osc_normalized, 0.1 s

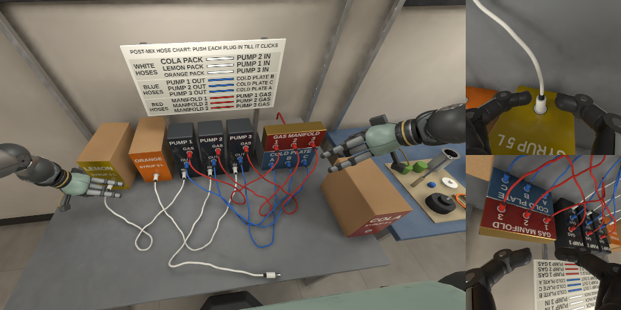R 491 -390 330, 54 38 -75, -57 82 0, 25, tips 0 -22 129, 23 102 129, 0 20 130, -23 103 129. L 579 464 80, 19 -21 -96, 10 98 -19, 26, tips 0 22 129, 23 -102 129, 0 -21 131, -23 -103 129. Base. Camera 132 -10 739, 66 -9 -74, -13 -99 0

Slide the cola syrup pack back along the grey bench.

[0.000, 0.000, 0.000, 0.000, 0.000, 0.000, 0.61, 0.000, 0.000, 0.000, 0.000, 0.000, 0.000, 0.000, 0.000, 0.000, 0.000, 0.000, 0.000, -0.001, 0.002, 0.002, 0.000, 0.000, 0.000, 0.60, 0.000, 0.000, 0.000, 0.000, 0.000, 0.000, 0.000, 0.000, 0.000, 0.000, 0.000, 0.000, 0.000, 0.000, 0.000]
